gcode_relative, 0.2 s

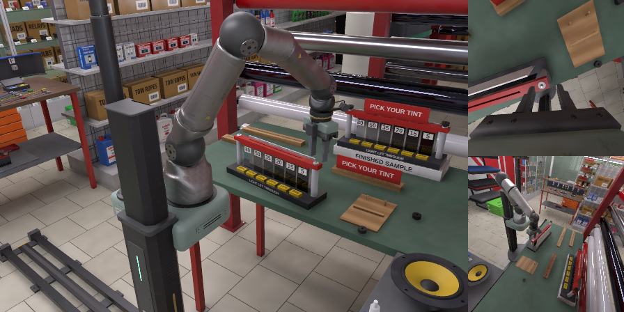R 363 -261 180, 0 0 -100, -36 -93 0, 44. Base. Camera -654 -767 715, 69 58 -43, 63 -78 -4

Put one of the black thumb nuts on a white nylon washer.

G91 G1 X-11.3 Y-32.4 Z-6.1 A-0.1 B0.0 C3.2 S43.7
